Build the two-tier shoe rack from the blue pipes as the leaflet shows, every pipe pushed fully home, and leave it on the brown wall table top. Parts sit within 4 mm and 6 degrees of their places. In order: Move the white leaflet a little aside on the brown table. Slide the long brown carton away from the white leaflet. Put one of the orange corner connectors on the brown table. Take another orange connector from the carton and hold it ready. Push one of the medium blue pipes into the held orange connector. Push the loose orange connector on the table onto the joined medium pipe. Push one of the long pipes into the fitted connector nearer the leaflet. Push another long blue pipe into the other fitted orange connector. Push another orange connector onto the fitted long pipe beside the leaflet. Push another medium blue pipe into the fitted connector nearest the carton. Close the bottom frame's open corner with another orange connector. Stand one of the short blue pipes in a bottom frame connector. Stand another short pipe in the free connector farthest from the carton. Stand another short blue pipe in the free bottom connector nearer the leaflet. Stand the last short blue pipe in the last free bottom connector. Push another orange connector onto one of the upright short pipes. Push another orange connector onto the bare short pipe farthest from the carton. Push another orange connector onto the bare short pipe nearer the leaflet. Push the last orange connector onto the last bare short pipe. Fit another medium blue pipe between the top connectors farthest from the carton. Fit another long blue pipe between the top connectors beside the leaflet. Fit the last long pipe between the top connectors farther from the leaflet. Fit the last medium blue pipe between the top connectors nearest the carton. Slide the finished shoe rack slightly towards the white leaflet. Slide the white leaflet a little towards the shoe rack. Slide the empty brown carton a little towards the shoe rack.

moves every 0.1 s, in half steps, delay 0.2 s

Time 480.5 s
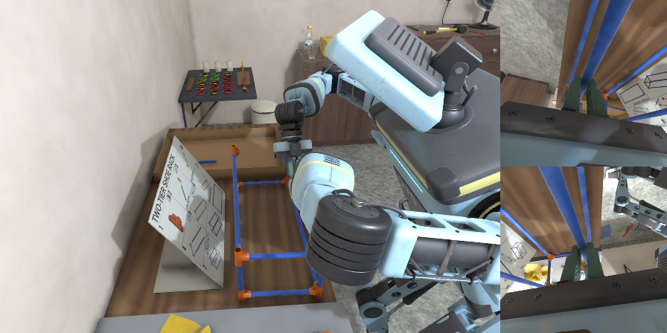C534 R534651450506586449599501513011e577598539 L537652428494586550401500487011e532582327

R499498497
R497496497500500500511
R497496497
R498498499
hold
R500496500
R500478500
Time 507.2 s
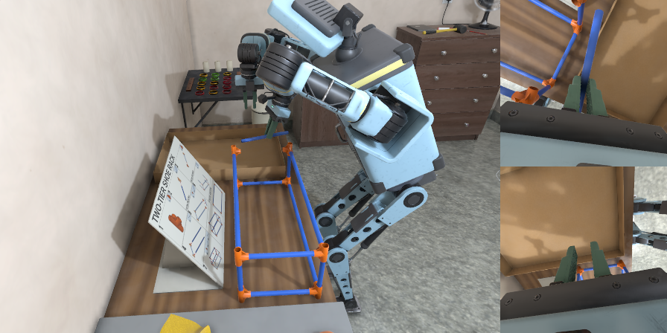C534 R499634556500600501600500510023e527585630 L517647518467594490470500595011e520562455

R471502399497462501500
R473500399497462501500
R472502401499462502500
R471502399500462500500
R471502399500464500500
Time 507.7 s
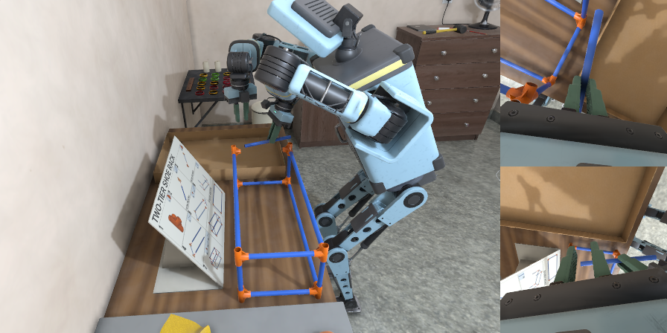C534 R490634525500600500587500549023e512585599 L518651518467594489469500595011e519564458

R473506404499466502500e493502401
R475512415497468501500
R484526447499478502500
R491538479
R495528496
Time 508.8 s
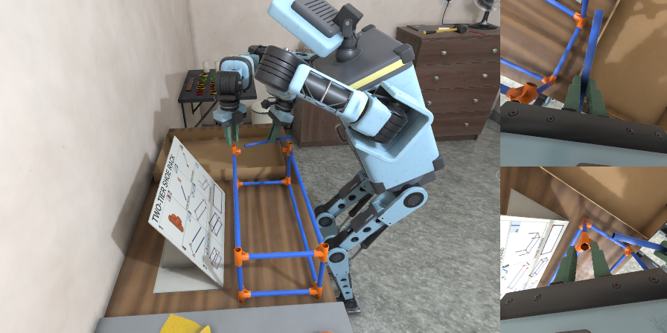C534 R484641500500600500569500573023e510590574 L518651518467594489469500595011e519564458

R502524501 L495500462e505492465
L494502455501502503500e507490460
R500504500 L496504460
L498502478
L498500493498500499500
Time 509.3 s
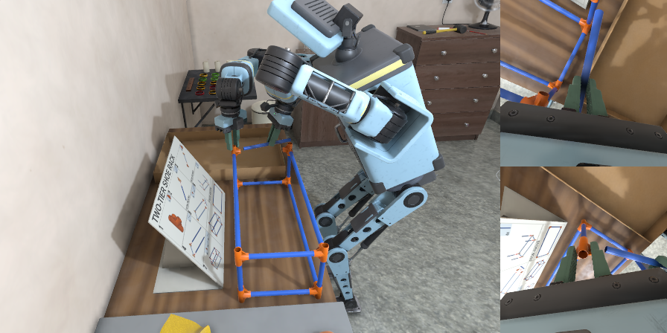C534 R484647501500600500568500574023e509592575 L517652510466594490471499596011e519563449

R500500500
R500500500500500500477
hold
hold
hold
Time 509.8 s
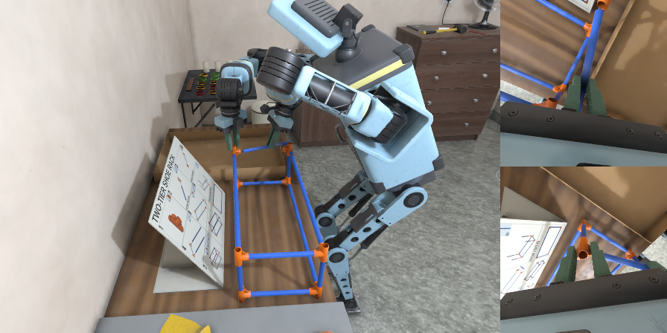C534 R484647501500600500568500574016e509592575 L517652508466594490471500596011e520563449

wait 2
L497500497
L491498495
L491498496
L492498499
L494500500
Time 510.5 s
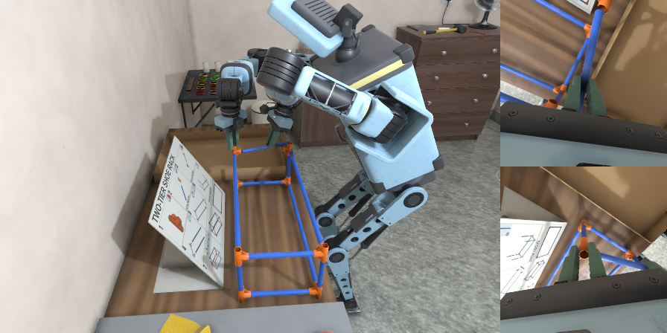C534 R484647501500600500568500574015e509592575 L516652508466594490471500596011e520563447

L494500500
L495500502
L496500505
R503500499 L497500507
hold
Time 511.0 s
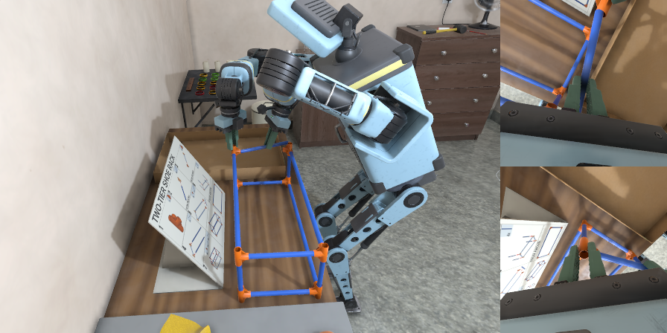C534 R484647501500600499568501574015e509592575 L515652508467594490471500596011e519563447

L501500498500508500500
R501500498500498500500 L502498490502516501500
R501500498498496499500 L501498486502520501500
R501500498498496499500 L499500485499520502500
R500500500500496500500 L499500485499518502500
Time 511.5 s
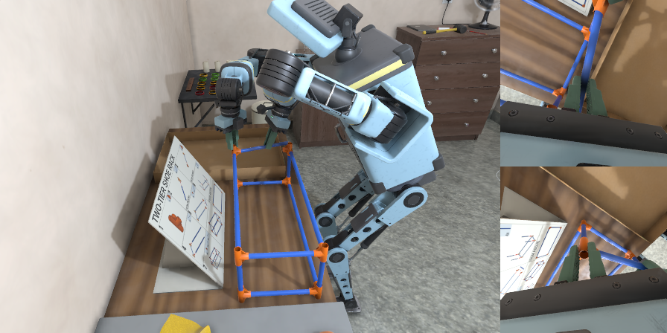C534 R484647501500600500567500574015e509592574 L515652508466594491475500597011e519563446

R500500500500496500500 L501498487500514500500
L501498492500508500500
hold
L500500500
hold
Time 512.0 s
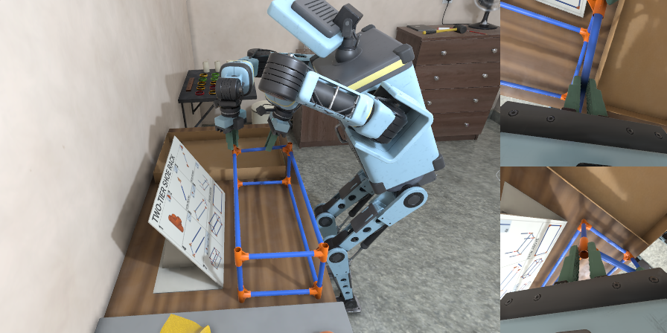C534 R484647501500600499564500577015e509592575 L515652504465594496489500599011e520564439

hold
L498500499
L496500499
L494500500
L494500500
hold
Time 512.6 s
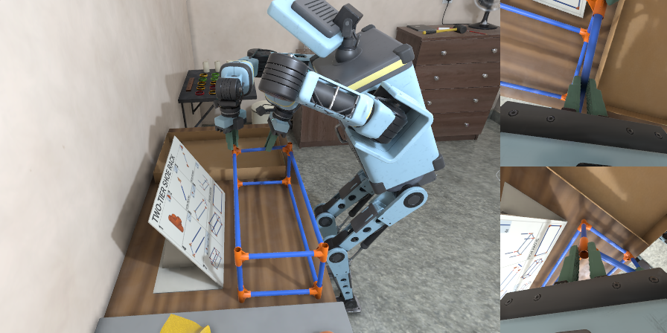C534 R484647501500600499564500577015e509592575 L514652504465594496489500599011e520564439

hold
hold
L498500499
L494500498
L492500499
L494498500
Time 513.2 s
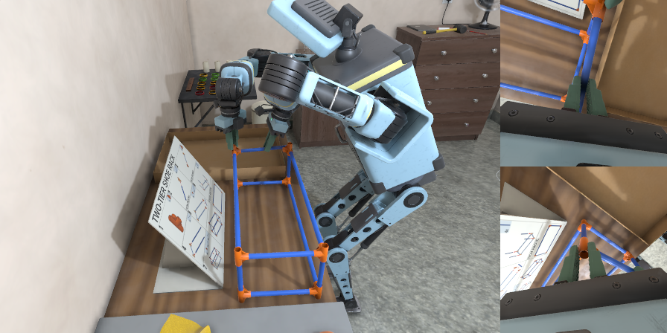C534 R484647501500600499564500577015e509592575 L513652504465594496489500599011e520564438

L496498499
L496500499
L496500500e502494505
hold
hold
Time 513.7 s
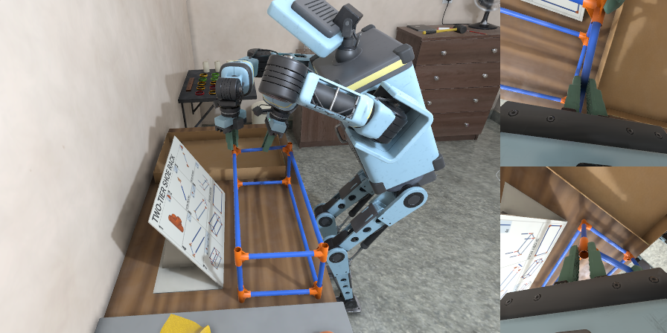C534 R484647501500600499564500576015e509592575 L512652504465594496489500599011e521564438

L498500499
hold
hold
R503500499500500500510
R503500499500500500508
R500496500500498500500
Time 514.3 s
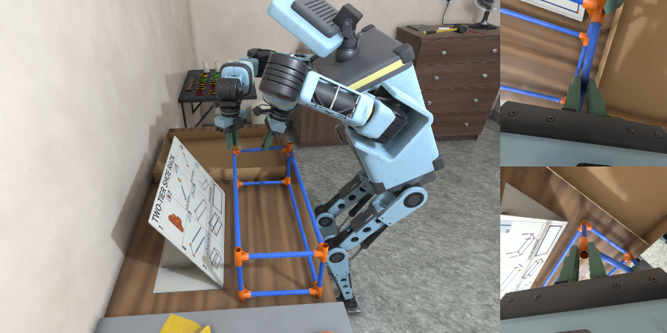C534 R484647501500600499564501576018e509592575 L512652504465594496489500599011e521563438

R504478501501494496500
R508460501501488492500
R519464501499468480500
R529478503498450467500
R533490504495444462500
